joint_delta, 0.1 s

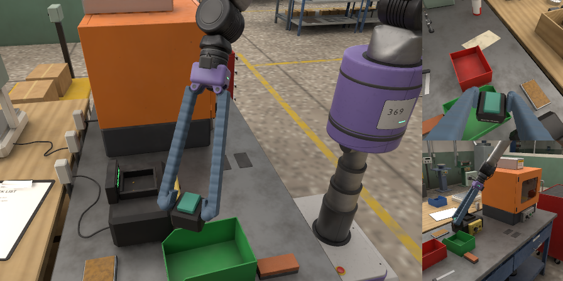R joints 70 47 97 70 23 -103, 478 -805 209, 49 -28 -83, -50 -86 -1, 71. Torso joints 350. Camera 975 -858 700, -82 17 -55, 20 98 0

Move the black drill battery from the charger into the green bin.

R507524473480566433490
